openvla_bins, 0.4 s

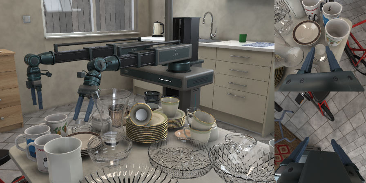R -529 71 1370, 1 96 27, -65 -20 74, 80. L -222 105 1020, -20 90 -38, -94 -7 32, 38. Camera 1192, -1 -96 -27

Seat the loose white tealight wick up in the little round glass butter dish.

128 128 128 128 128 128 255 130 143 133 155 130 119 106
